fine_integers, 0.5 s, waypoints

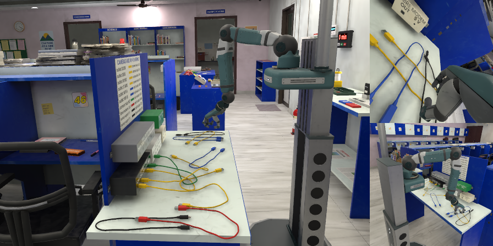R 422 -258 49, -7 -14 -99, 91 -41 0, 18, tips 17 24 107, 17 70 108, 6 43 74. Base. Camera 421 1571 546, 9 -97 -24, -100 -8 -3
42218,-25779,4933,25646,16508,-2025,1809,1707,2366,10652,1695,7005,10765,576,4346,7420,0,0,0

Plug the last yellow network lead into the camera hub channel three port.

42735,-24920,86,25643,16539,-1996,967,1712,2767,10658,1758,6359,10775,623,4290,7357,3,0,-3
